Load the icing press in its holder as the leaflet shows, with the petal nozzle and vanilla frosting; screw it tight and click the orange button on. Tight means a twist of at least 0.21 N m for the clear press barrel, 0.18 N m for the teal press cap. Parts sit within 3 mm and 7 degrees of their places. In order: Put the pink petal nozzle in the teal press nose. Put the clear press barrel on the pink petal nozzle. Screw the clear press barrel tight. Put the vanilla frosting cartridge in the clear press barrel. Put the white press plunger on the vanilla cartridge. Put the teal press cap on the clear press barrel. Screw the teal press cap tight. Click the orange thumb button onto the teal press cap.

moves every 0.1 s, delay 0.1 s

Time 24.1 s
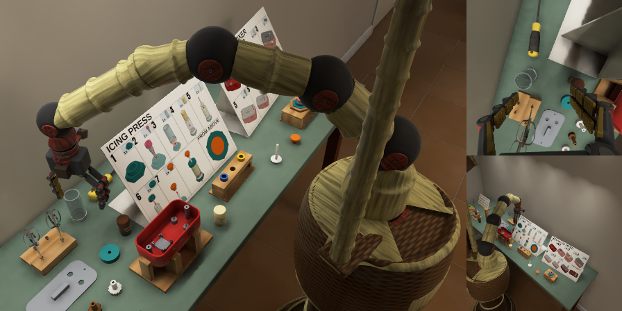C545 R398740453500600500598500482112e492621444

R491497508500492500500
R481497517500485500500
R474498524500481500500
R476500522500483500500
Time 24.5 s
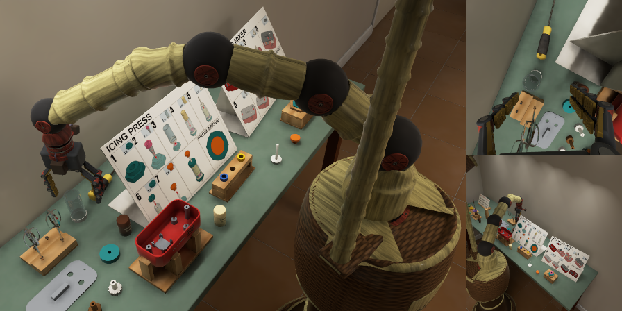C545 R393740457500600500600500495112e490625446

R485499513500489501500
hold
R502496499501499501500
hold
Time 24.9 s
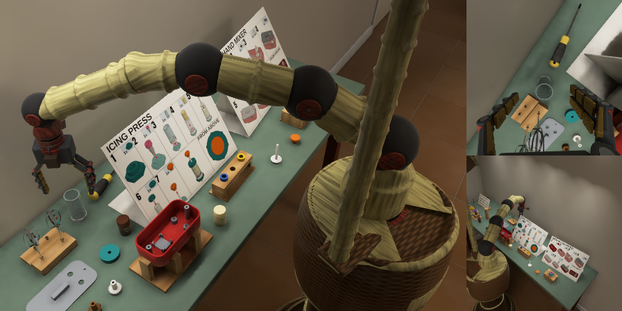C545 R387740462500600499600500509112e486633449

hold
R501506501
R501513501
R502519500
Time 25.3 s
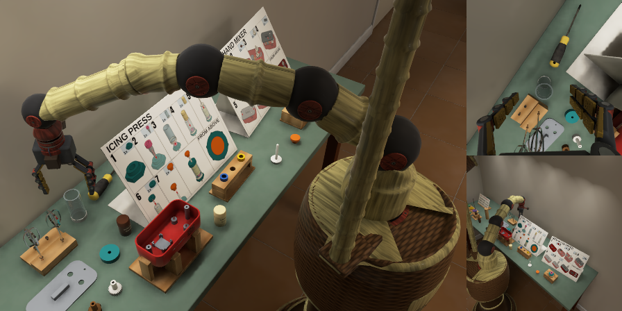C545 R387742462500600500600500509112e486633449

R501517499
R502513499
R502508500
R503504500
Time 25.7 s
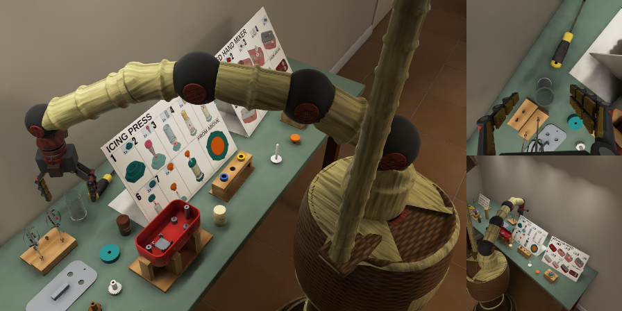C545 R387749462500600500600499509112e484638449

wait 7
R503498500500500500460
R503498500500500500460
R502498500500500500460
hold
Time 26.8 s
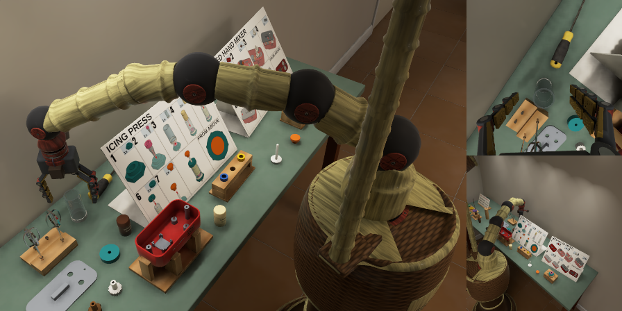C545 R387750462501600500600499509112e484638449

hold
R502497499500500501460
R502497499500500501460
R502497500500500500460
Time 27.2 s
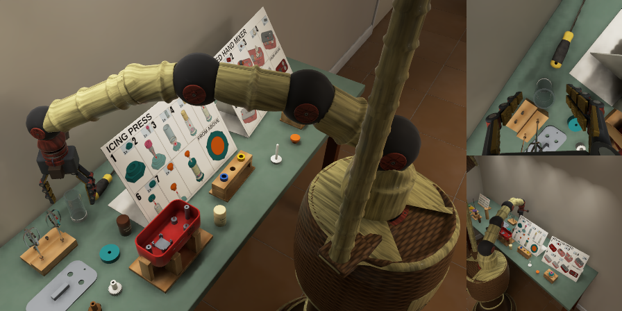C545 R387750462500600500600500509094e484639449

R502498500500500500460
R502498500500500500460
R502498500500500500467
hold
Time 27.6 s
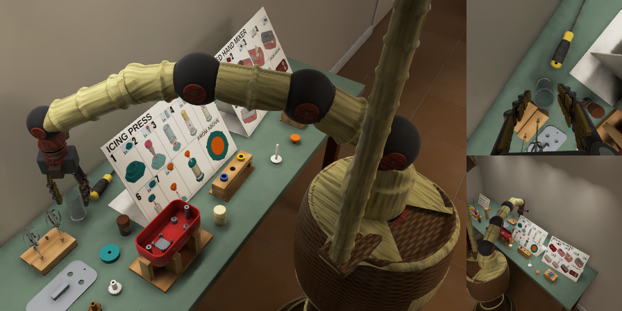C545 R387750462500600500600500509058e484638449

hold
hold
hold
hold
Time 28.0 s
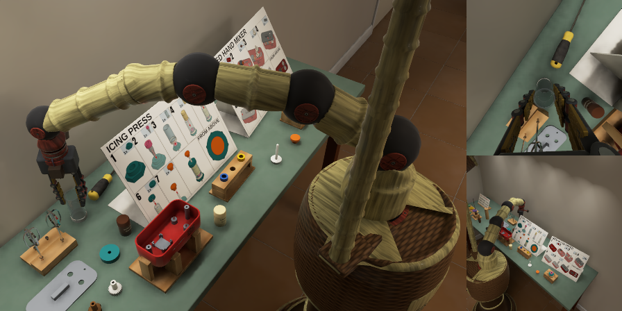C545 R387750462500600500600500509043e484639449

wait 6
R502483500
R502467500
R501445500
R503435499
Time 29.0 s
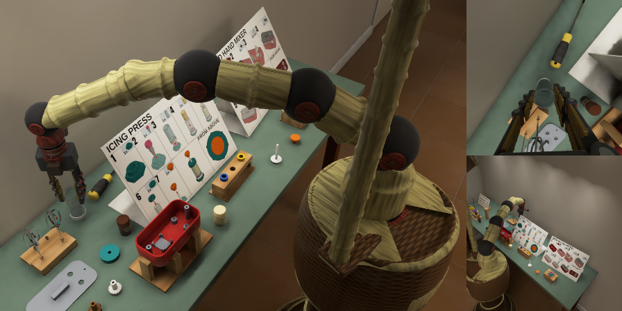C545 R387745462500600500600500509043e485635449

R503427500
R505427501
R507428504
R511429506499501500500
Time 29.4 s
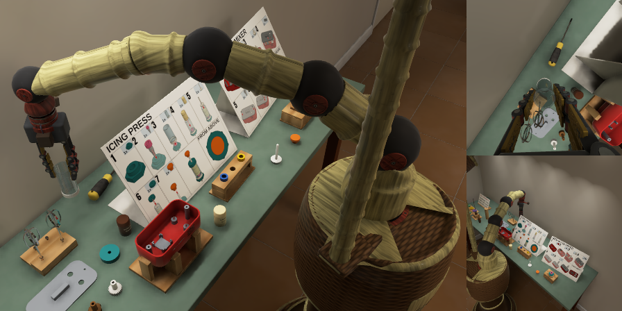C545 R388718462500600500600500509043e490622448

R518432511
R526436515500501499500
R535443521500501499500
R542449526
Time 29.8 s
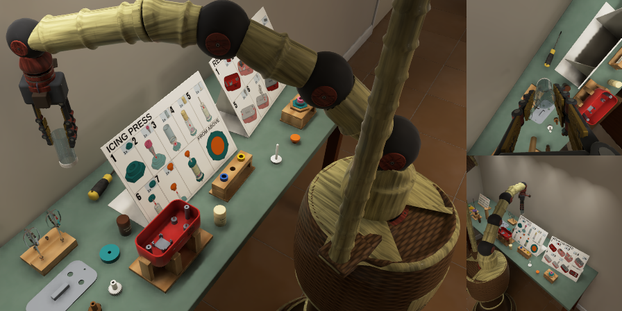C545 R394692466500600500600500508043e498609450

R549460531500501500500
R553470534
R557482536500501499500
R558489538500502499500
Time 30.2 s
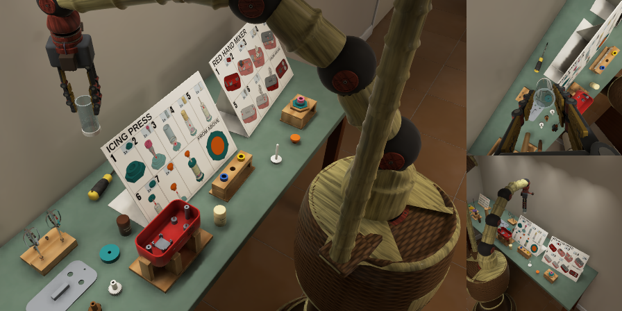C545 R412676477499600500600501507043e515592453

R559497539
R560501539501501499500
R561504539501501499500
R560504539501502499500
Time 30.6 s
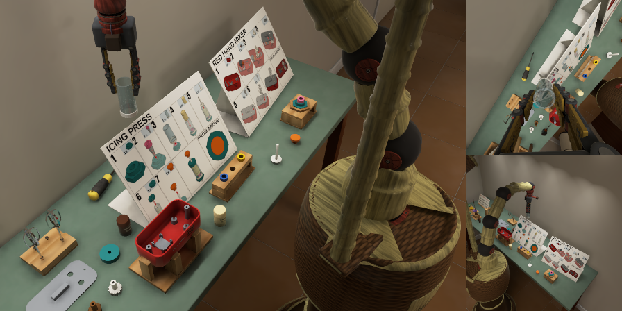C545 R434674492499600499600501505043e532581457

R560504539
R560504539
R560505539500501499500
R560504539500502499500
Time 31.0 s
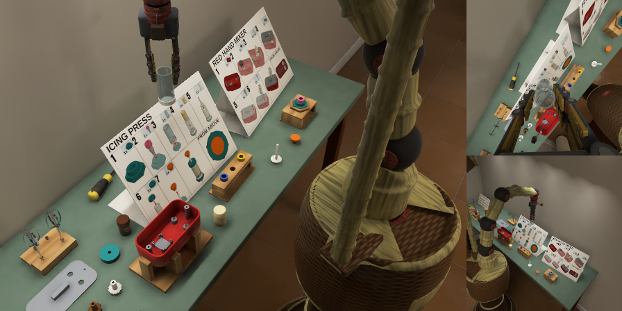C545 R458677508499600500600501503043e547574459

R560504539501502499500
R560504539501502499500
R560504539
R560504539501501499500
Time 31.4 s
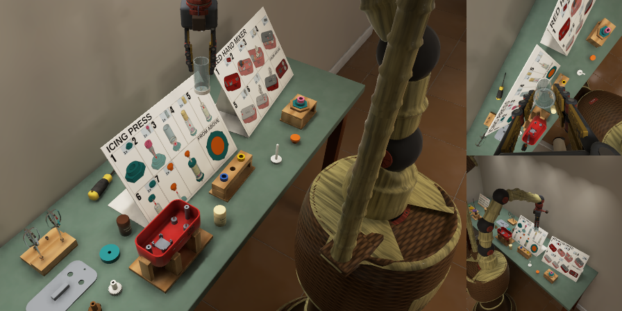C545 R482679523499600499600501500043e558571461

R560505539501501499500
R560505539501502499500
R560506539
R560507540501501499500
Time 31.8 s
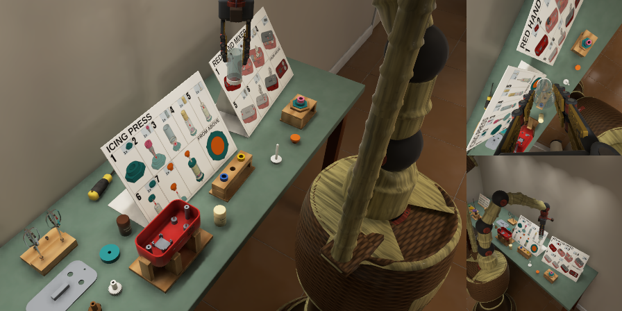C545 R505681538499600499600501499043e566570463

R560511539501501499500
R559514539501502499500
R558519538
R556523537
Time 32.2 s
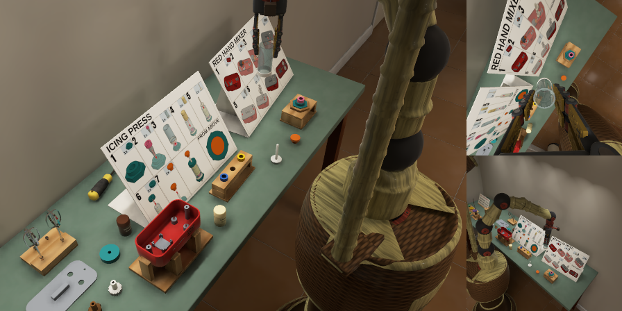C545 R528686553499600500600501497043e572571469

R553529535500501499500
R550535532
R544544528501501499500
R537552524502501499500
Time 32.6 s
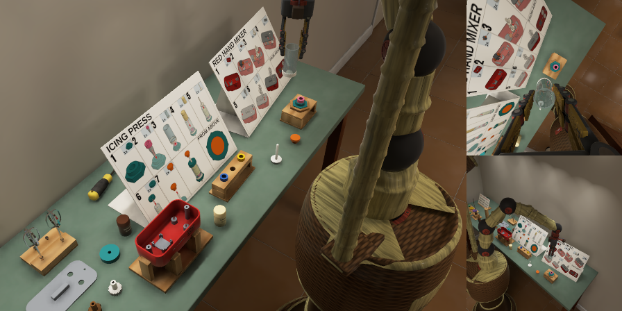C545 R550697567499600499600501495043e576576480

R527558518
R518560511501501499500
R508551505
R503536501
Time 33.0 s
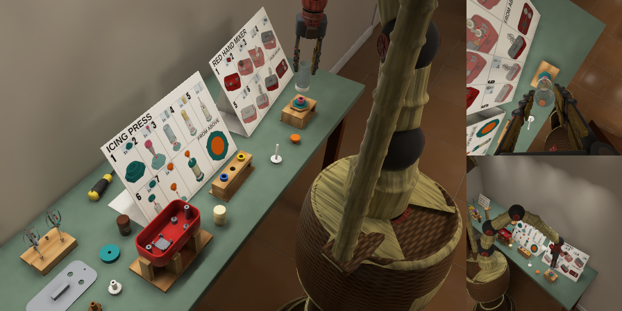C545 R562720575500600499600500494043e577585494

R500518499
hold
hold
hold
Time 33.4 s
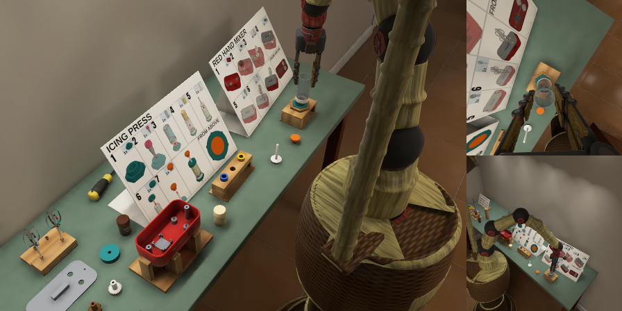C545 R562730575500600500600500494043e577589499

hold
hold
R499498499
R498498498
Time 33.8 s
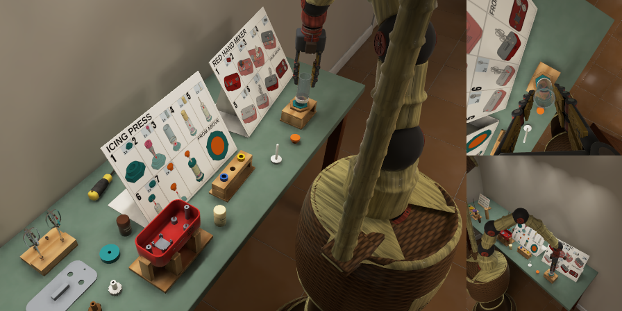C545 R562730575500600500600500494043e577589499

R497498498
hold
hold
hold
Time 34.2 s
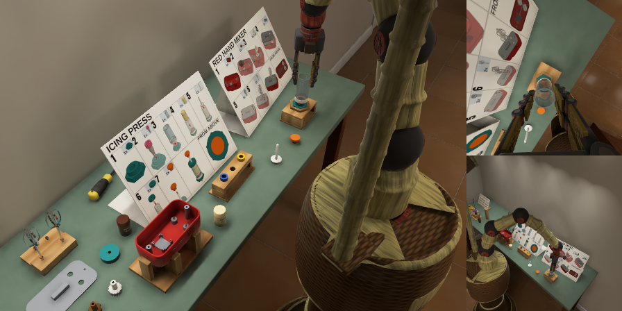C545 R562730575500600500600500494043e576589499

R500499498
R499501498
R499502498
R499502499
R500501499
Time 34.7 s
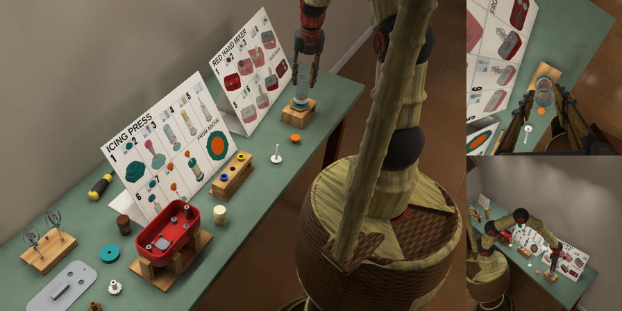C545 R561731575500600500600500494043e576590500

R500501499
R500501498
R500502498
hold
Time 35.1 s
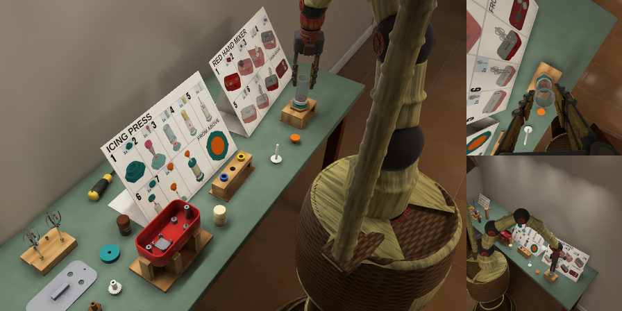C545 R561732575500600500600500494043e576590500

R500503499
hold
hold
R500504498500525500500
